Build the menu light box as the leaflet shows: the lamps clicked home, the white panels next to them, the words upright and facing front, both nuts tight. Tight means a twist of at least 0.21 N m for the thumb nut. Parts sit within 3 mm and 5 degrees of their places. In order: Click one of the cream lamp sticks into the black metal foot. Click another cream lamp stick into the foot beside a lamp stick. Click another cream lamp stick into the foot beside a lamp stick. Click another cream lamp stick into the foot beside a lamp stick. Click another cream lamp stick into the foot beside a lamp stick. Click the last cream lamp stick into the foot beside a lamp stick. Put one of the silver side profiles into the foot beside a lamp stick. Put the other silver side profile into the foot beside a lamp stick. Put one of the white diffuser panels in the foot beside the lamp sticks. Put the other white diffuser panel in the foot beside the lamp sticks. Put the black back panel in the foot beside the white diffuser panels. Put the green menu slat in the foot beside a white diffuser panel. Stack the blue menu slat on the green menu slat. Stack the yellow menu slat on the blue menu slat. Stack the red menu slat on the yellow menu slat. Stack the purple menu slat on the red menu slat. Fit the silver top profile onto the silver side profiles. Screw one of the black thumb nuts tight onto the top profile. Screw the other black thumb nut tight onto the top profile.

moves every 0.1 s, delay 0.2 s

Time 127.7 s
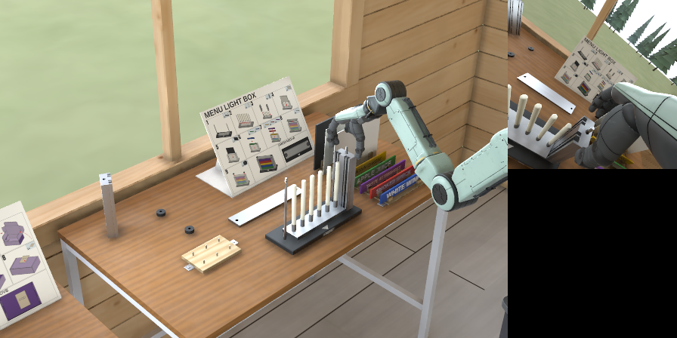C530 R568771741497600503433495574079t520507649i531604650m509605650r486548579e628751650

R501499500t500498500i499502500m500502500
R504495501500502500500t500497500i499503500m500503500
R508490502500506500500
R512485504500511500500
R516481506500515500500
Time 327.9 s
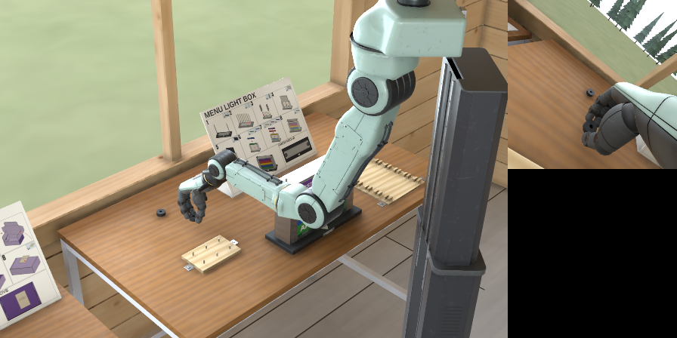C530 R454811713499600501432499573021t520537648i530578650m508576649r487550569e542754634

R542471514
R541471515
R542471515
R542472516
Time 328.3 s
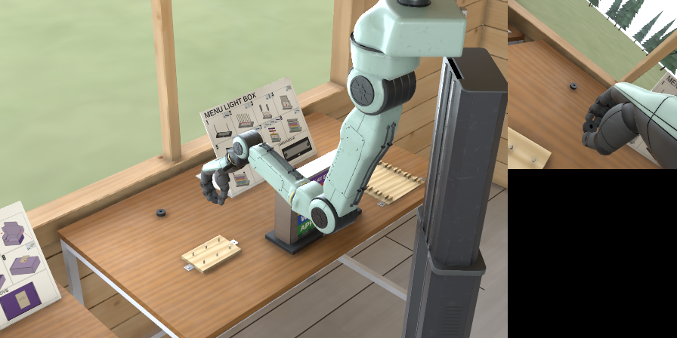C530 R473798719499600500432499573021t519537648i530577650m508576649r487551567e550756633

R542473516
R543473516
R544473516
R544474515
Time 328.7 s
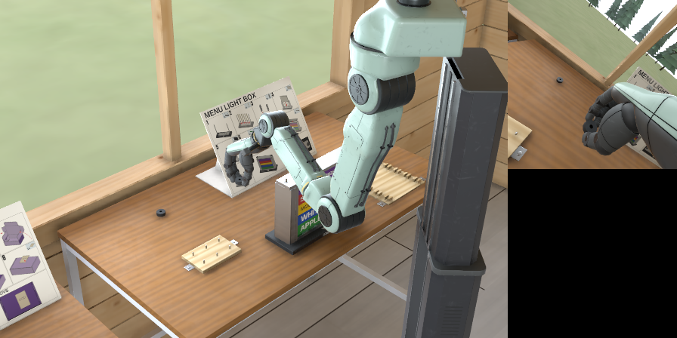C530 R491786725499600500432499573021t519537648i530577650m508576649r487551567e554756635

R545475514
R546476514
R546478513500500499500
R547479512
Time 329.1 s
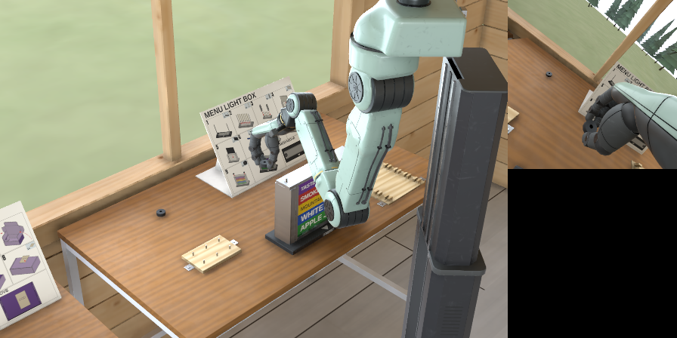C530 R513773732499600500432499573021t519537648i530577650m508576649r487551567e558755640

R549481511
R549482511
R550484510
R551487508
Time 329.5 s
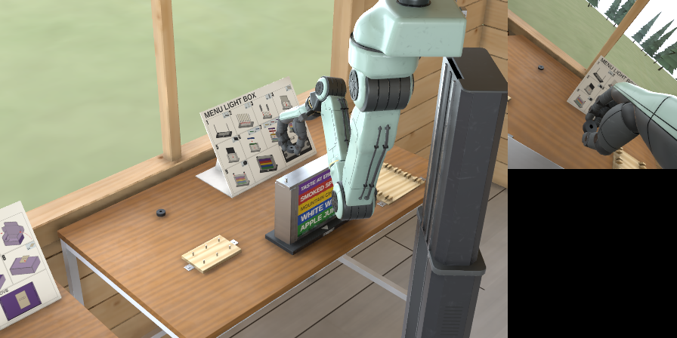C530 R532766737499600501432499573021t519537648i530577650m508576649r487551567e564754646

R552490506
R551493505
R546497504
R537502502
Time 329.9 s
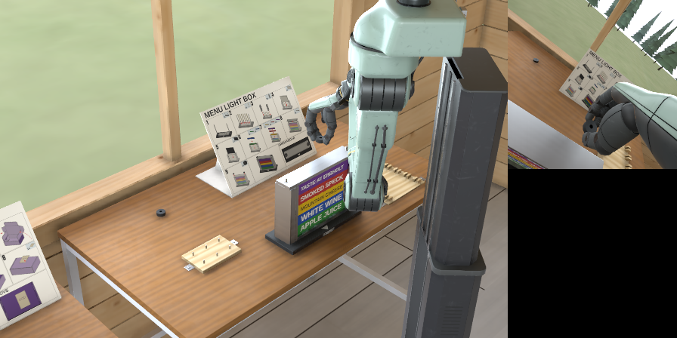C530 R557760740499600501432499573021t519537648i530577650m508576649r487551567e572752651

R525507500
R512511500500500499500
R504510500
hold
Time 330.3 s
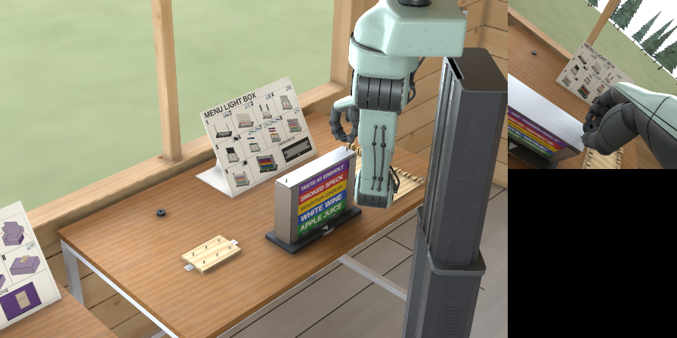C530 R569763741500600501432499573021t519537648i530577650m508576649r487551567e576751651

R500501500
hold
hold
R500501501
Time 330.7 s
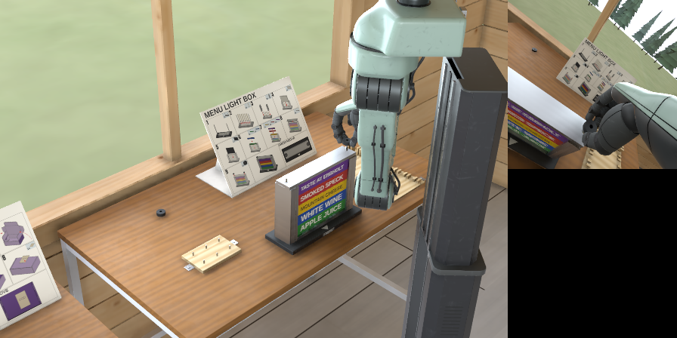C530 R569764741500600501432500573021t519537648i530577650m508576649r487551567e576751650

R500502502
R500503501
R500504500
R500505500
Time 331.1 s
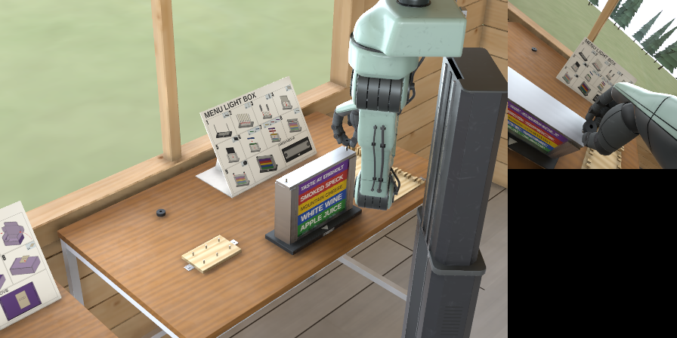C530 R569765741500600501432500573021t519537648i530577650m508576649r487551567e576751650

R500505500
R500504499
hold
hold
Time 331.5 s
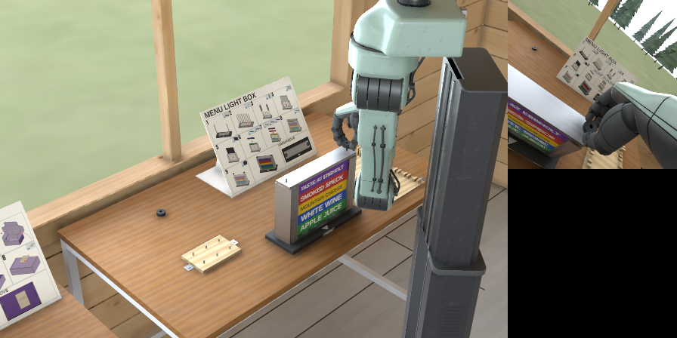C530 R569767741500600501432500573021t519537648i530577650m508576649r487551567e576752649

hold
R500502500
R500505500500503500500
R499504500500517500500
R499501499500532500500
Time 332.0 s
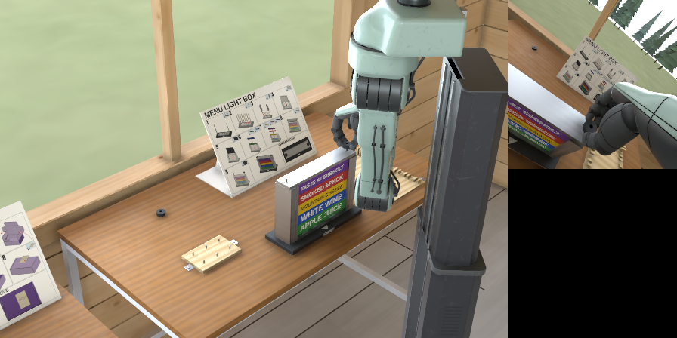C530 R569768741500600501432500574021t519537648i530578650m508576649r487551567e575752649

R499501499501539500500
R499502499501540500500
R499502500500539499500
R499501500500538499500
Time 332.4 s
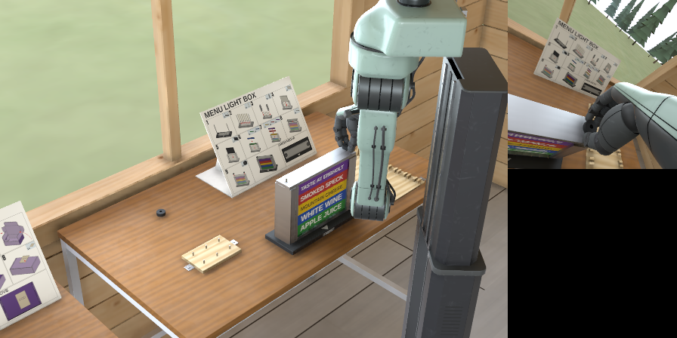C530 R569768741500600501473499596021t518537648i530577650m508577649r487551567e570756639

R499501500500538499500
R499501500500538499500
R499501500500539499500
R499501500500540500500
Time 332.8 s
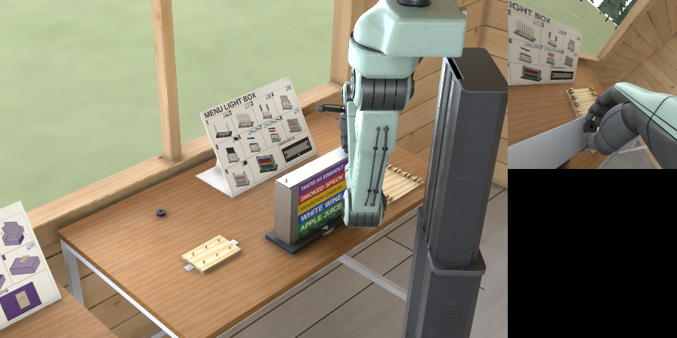C530 R568768741500600501537499593021t518537648i530577650m508577649r487551567e565756638

R499501500500539500500
R500501500499527499500t503512497i499493498
hold
hold
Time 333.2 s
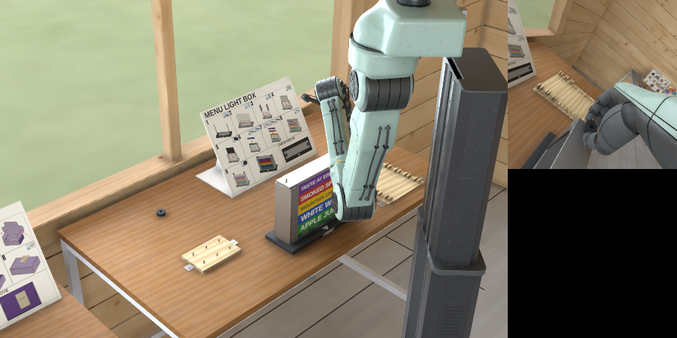C530 R568768741500600501577499564021t518537648i530577650m508577649r487551567e560754645

R501501500t502510498i499494499
R501501501500500501500t500504499i500498499m500498499
R501501501t499500500i500501500m500501500
R502501502
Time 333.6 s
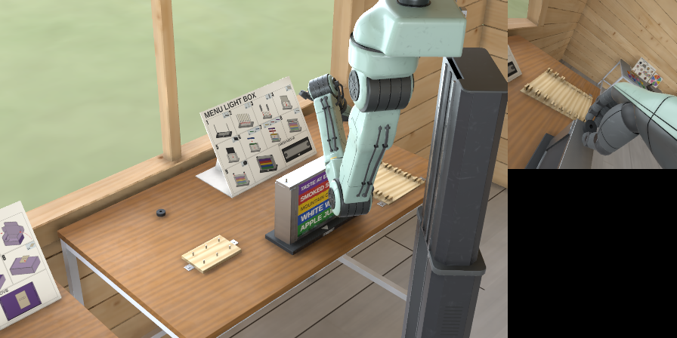C530 R568768741501600500580499560021t519536649i530577650m508576649r487551567e560754646

R503500503t500500499i500501500m500502500
R504499504t500500499i500501500
R506499505t501500499i500503500m500503500
R507498507500499500500t501497499i500506500m500506500r500499503
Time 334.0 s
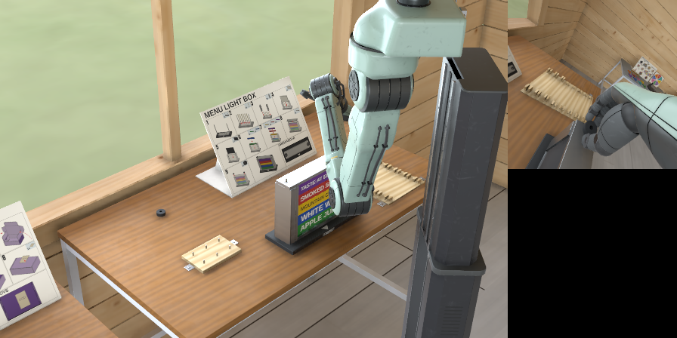C530 R569769742500600500580500560027t518532649i530578650m508578649r487551567e560753646

R504498514500493500500t502495499i500509500m500509500r500498506
R500499521500486500500t503497499i500508500m500508500r500499506
R501499522501483500500m500505501r500499507
R505498520501483500500t503505500r500499506
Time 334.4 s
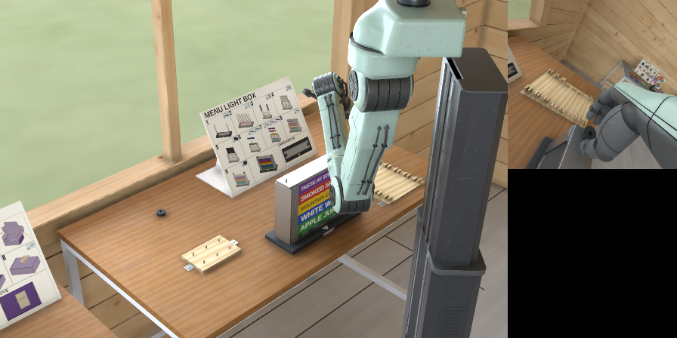C530 R570768746500600500575501566048t517519649i531586650m508586649r487550571e561752649

R509499515501483500500t501507500r500499505
R513499509501482500500t499508500
R513500502501482500500t497507500
R512500495501483500500t494504500r500500501
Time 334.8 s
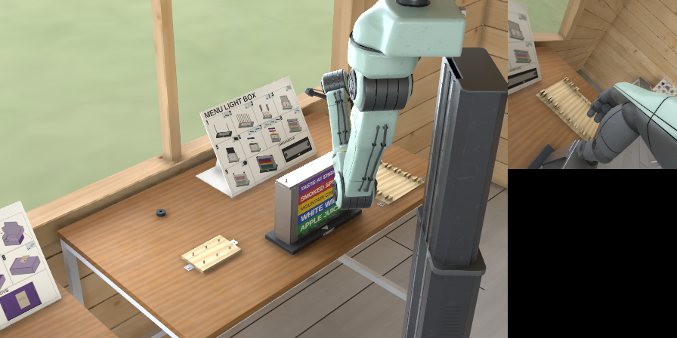C530 R572768754500600500556500583049t524521649i531589650m508589650r487548579e564752651

R506500488500483500500t494500500
R500500485500482500500t496498500
R493501485500482500500t498495500
R487501486500483500500t499492501
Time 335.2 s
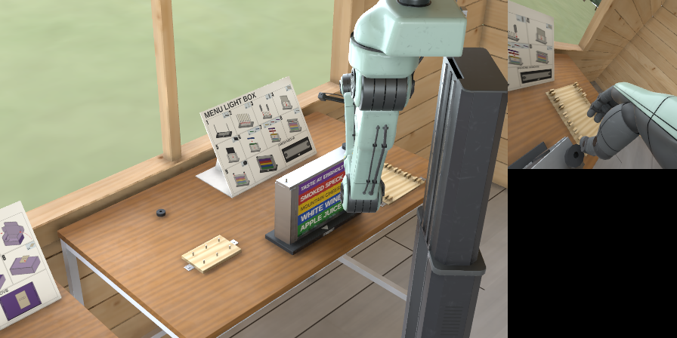C530 R576768751500600500533500595040t519530648i531589650m508589650r487548580e568754646

R481501489500483501500t502491501
R478500494500483501500t504492501
R476500501500483500500t508496501
R477500508500483500500t508500501
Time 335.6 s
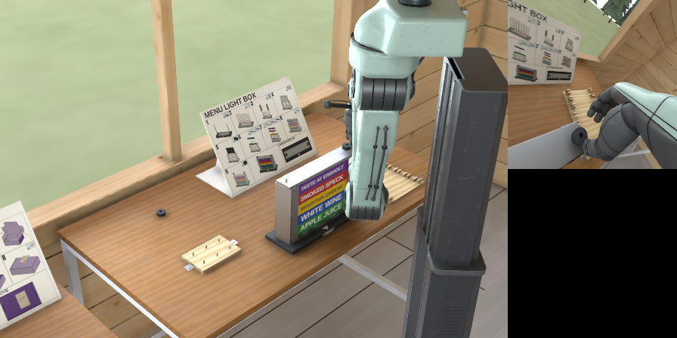C530 R569768746500600500504500600050t513520648i531589650m508589650r487548580e568755642

R482500513500483501500t507505500
R489500516500483501500t504507500
R498500516500483501500t501507499
R503499514500483501500t499506499
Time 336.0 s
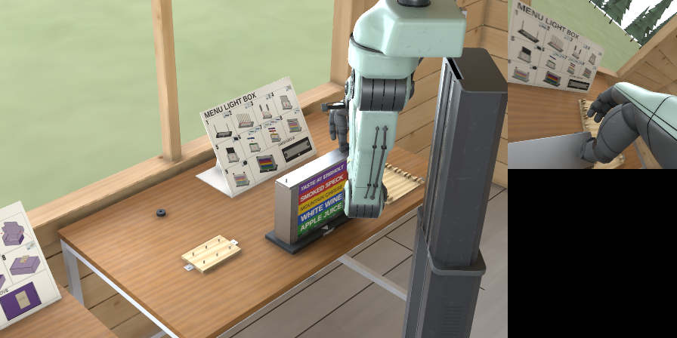C530 R561768750501600500478500597051t523520649i531589650m508589650r487548580e568753647

R508499509500483500500t497504499
R511499503501483500500t495501500
R512500496501483501500t495498500
R511501489500483501500t496496501
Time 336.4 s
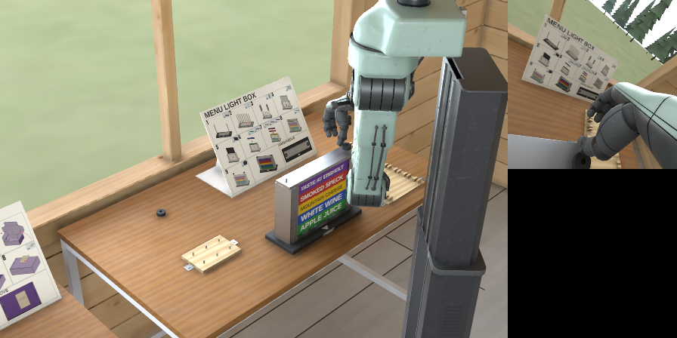C530 R563768754501600500456500590043t523528648i531589650m508589650r487548580e572750654

R508501484499484500500t496493501
R503501480499485500500t499490502
R497500480500491500500t501490501
R492500482t505492501
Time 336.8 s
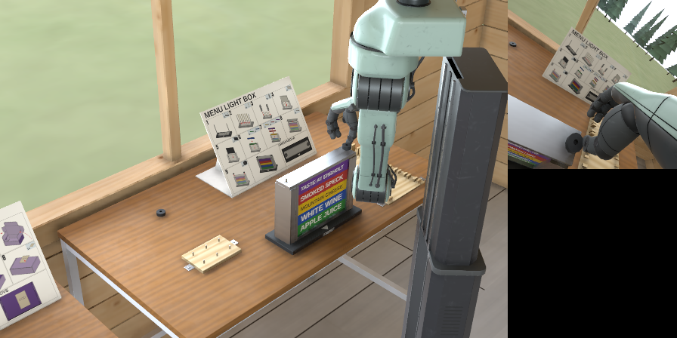C530 R567768749500600500433500575043t514527648i531589650m508589650r487548580e575750654

R486500487t507496501
R482500494499500500500t508500501
R482500502t507504500
R484501509t504507500
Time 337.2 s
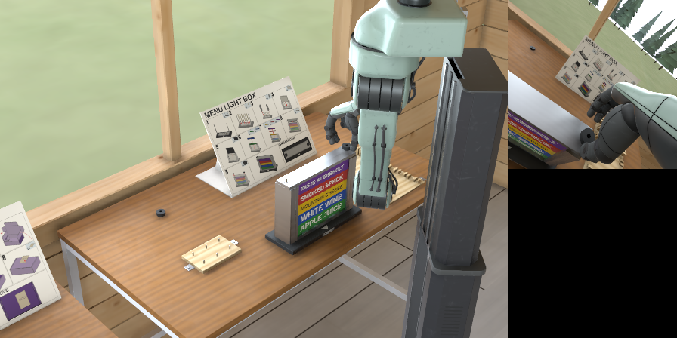C530 R564768744500600501432500573054t517516649i531589650m508589650r487548580e573752650

R489500513t501507499
R495499515t498507499
R502499516t497504499
R508500515t496502500
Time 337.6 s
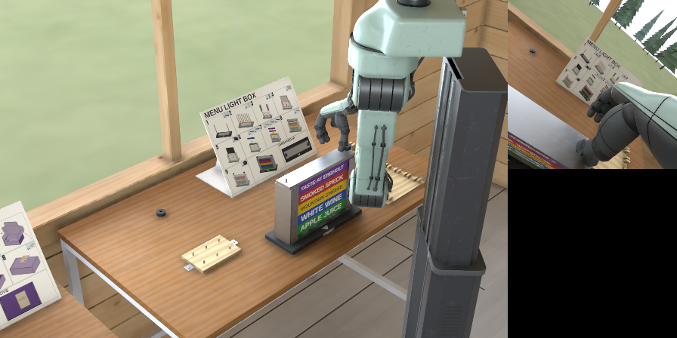C530 R557768747500600500432501573048t524522649i531589650m508589650r487548580e572750654

R513500510t496500500
R516501504
R516500498t497497500
R515500492t497495501
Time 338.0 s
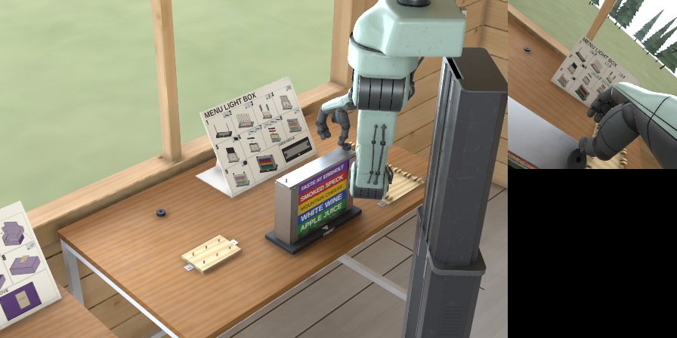C530 R562768753500600500432500573041t520529648i531589650m508589650r487548580e574748658

R512500486t499493501
R506501483t501492501
R499501482t503492501
R492501482t505494501
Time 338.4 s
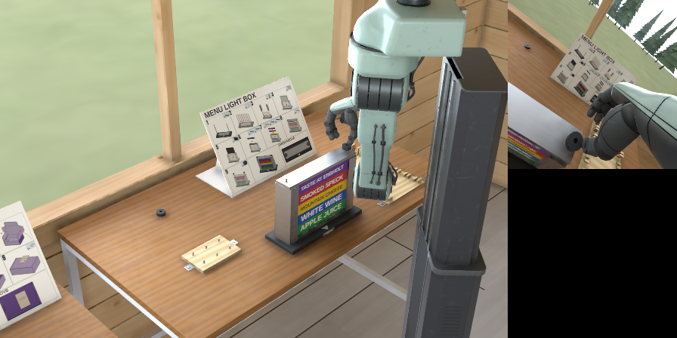C530 R567768750500600500432500573043t515527648i531589650m508589650r487548580e576749655

R486500487t507498501
R482500493t507502500
R481500501t506505500
R483500508t504508499
